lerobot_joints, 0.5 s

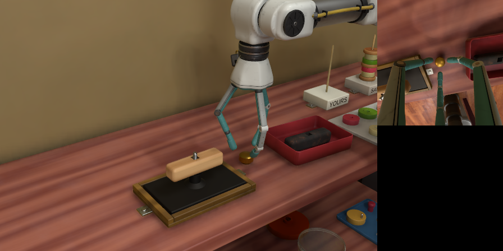R joints 99 36 -90 122 94 -91 -136, 503 -60 40, 0 0 -100, -75 -66 0, 43, tips 0 -28 200, 24 14 199, -24 14 199. Torso joints 291. Camera -106 564 526, 71 -54 -45, -61 -79 0
{"j1.pos": 99.4, "j2.pos": 36.3, "j3.pos": -89.6, "j4.pos": 122.0, "j5.pos": 94.3, "j6.pos": -90.9, "j7.pos": -135.7, "grip.pos": 25, "thumb_x.pos": 0.0, "thumb_y.pos": -28.4, "thumb_z.pos": 199.6, "index_x.pos": 24.3, "index_y.pos": 14.0, "index_z.pos": 199.3, "middle_x.pos": -24.0, "middle_y.pos": 14.0, "middle_z.pos": 199.4, "t1.pos": 291.4}

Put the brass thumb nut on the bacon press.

{"j1.pos": 98.5, "j2.pos": 36.3, "j3.pos": -91.2, "j4.pos": 121.9, "j5.pos": 92.8, "j6.pos": -89.5, "j7.pos": -136.0, "grip.pos": 19, "thumb_x.pos": 0.0, "thumb_y.pos": -22.4, "thumb_z.pos": 197.6, "index_x.pos": 17.3, "index_y.pos": 10.0, "index_z.pos": 197.3, "middle_x.pos": -17.0, "middle_y.pos": 10.0, "middle_z.pos": 197.4, "t1.pos": 292.6}
